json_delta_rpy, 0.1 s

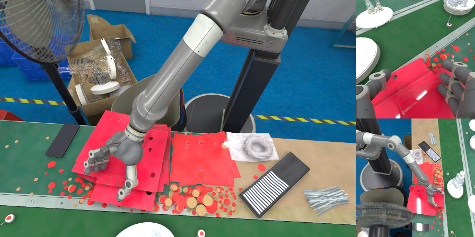R 378 808 834, 32 60 -73, 88 -47 0, 106, tips 0 -65 176, 30 64 178, 0 64 178, -30 64 178. Camera 148 969 1450, 10 -60 -80, -97 -25 6

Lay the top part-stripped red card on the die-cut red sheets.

{"arm": {"position": {"x": 0.6, "y": -1.0, "z": 5.6}}}
